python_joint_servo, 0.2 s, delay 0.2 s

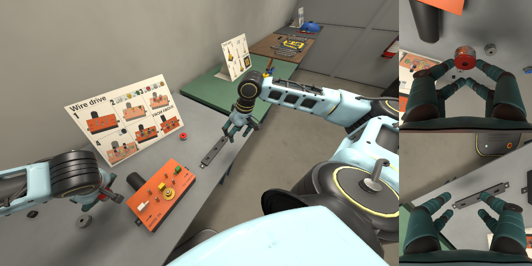R joints 85 88 -83 124 91 -92 -53, 373 -351 150, -1 0 -100, 1 100 0, 49, tips 19 -33 131, 19 32 131, -19 32 131, -19 -32 131. L joints 106 43 -110 133 71 -93 40, 404 175 141, 35 30 -89, -65 76 0, 33, tips 18 24 131, 19 -25 131, -19 -7 126, -19 7 126. Torso joints 755. Base. Camera 122 -39 573, 58 -32 -75, -48 -88 0
right.servo_j([1.484, 1.528, -1.453, 2.165, 1.590, -1.600, -0.925])
right.gripper.move(0.049)
right.move_thumb(0.019, -0.033, 0.131)
right.move_index(0.019, 0.032, 0.131)
right.move_middle(-0.019, 0.032, 0.131)
right.move_ring(-0.019, -0.032, 0.131)
left.servo_j([1.841, 0.752, -1.917, 2.315, 1.241, -1.622, 0.693])
left.gripper.move(0.033)
left.move_thumb(0.018, 0.024, 0.131)
left.move_index(0.019, -0.025, 0.131)
left.move_middle(-0.019, -0.007, 0.126)
left.move_ring(-0.019, 0.007, 0.126)
torso.move(0.755)
base.move(0.000, 0.000, 0.000)

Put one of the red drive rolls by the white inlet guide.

right.servo_j([1.482, 1.530, -1.455, 2.166, 1.589, -1.595, -0.926])
right.move_index(0.019, 0.033, 0.131)
right.move_middle(-0.019, 0.033, 0.131)
right.move_ring(-0.019, -0.033, 0.131)
left.servo_j([1.781, 0.463, -1.844, 2.182, 1.444, -1.760, 1.190])
left.gripper.move(0.018)
left.move_thumb(0.018, 0.010, 0.127)
left.move_index(0.019, -0.003, 0.124)
left.move_middle(-0.019, -0.005, 0.125)
left.move_ring(-0.019, 0.005, 0.125)
torso.move(0.756)
